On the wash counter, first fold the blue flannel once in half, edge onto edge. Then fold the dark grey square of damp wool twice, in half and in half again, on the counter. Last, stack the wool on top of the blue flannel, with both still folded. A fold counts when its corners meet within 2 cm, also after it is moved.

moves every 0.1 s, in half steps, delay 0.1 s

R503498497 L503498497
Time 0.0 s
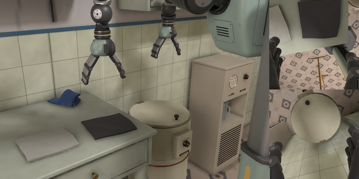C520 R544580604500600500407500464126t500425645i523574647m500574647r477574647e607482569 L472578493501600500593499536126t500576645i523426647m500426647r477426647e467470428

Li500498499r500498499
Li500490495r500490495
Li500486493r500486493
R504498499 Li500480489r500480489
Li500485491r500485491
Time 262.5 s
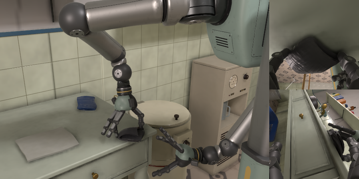C520 R523653472403487479509403521126t500424644i523602630m500574647r477603629e637595499 L495633487513597478585501553096t500558644i523397629m500444647r477398629e457521451

R526486512472512490500 L506498495
R527486513470514489500 L508498493
R525488510470514489500 L508498493
R520488511470512489500 L505500493
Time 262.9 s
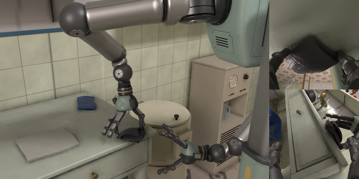C520 R528650475401492491504409542126t500424644i523602630m500574647r477603629e648597500 L497632486513597478585501553096t500558645i523397629m500444647r477398629e457521451

R519486513468512488500
R516486512470514489500
R513486512470514489500
R509486511470512489500
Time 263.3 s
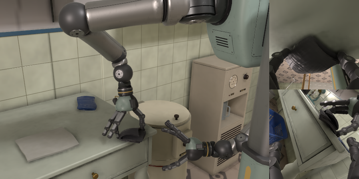C520 R531648478400500502501422562126t500424644i523602630m500574647r477603629e658597499 L497633486513597478585501553096t500558645i523397629m500444647r477398629e457521450

R506486510471514491500e523498490 Lt500500499
R502486509471516491500
R499486508471516494500 Lt500499499m500500499
R498486507470518496500
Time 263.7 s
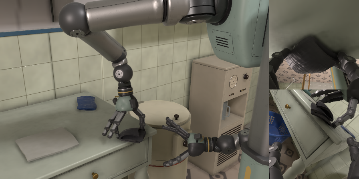C520 R532646481401508511503435576126t500424644i523602630m500574647r477603629e662597497 L497633486513597478585501553096t500558645i523397629m500444647r477398629e457521450

R497486508470518499500
R495484510470520499500
R496486511470520499500 Lt500500501m500500501
R496486511470518499500
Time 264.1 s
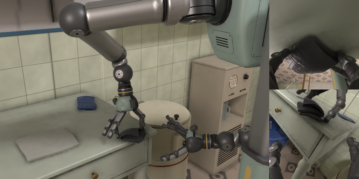C520 R531643483404513523516457589126t500424644i523602630m500574647r477603629e663596487 L496633486513597478585501553095t500557644i523397629m500444646r477398629e457521451

R493484514470520499500
R493484514472520498500
R492486512472518498500e489494472 Lt500501500
R492484515470520499500e486494472
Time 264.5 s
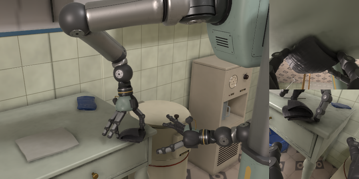C520 R529640487408521533528477593126t500424644i523602630m500574647r477603629e662595480 L496633486513597478585501553095t500557645i523397629m500444647r477398629e457521451

R489482515470520499500
R489484515470520499500
R489488512479514500500
R488494505
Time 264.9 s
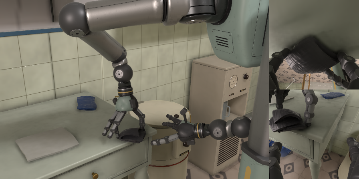C520 R526637490413529540541496591126t500424644i523602630m500574647r477603629e660593474 L496633486513597478585501553096t500558645i523397629m500444647r477398629e457521451

R487496500497502500500
R486498499 Lm500500499
R486500499
R486498499
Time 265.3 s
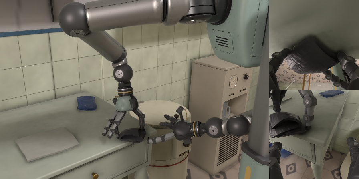C520 R523637490414530541542497591126t500424644i523602630m500574647r477603629e656593473 L496633486513597478585501553096t500558645i523397629m500444646r477398629e457521451

R487498500
R489498499
R487496498
R486496499 Lm500500501
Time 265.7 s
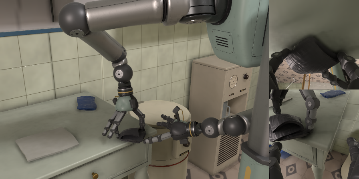C520 R519637490414530541542497591126t500424644i523602630m500574647r477603629e653593472 L497633486513597478585501553096t500558645i523397629m500444646r477398629e457521451

R489498499
hold
R509498498
R524500497
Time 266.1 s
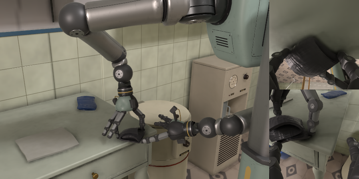C520 R518637490414530541542497591126t500424644i523602630m500574647r477603629e652593472 L496633486513597478585501553096t500558645i523397629m500444647r477398629e457521451

R534502497502496506500
R537504500505490515500
R532506504506484522500 Lm500500499
R528510505507482526500 Lt500500499
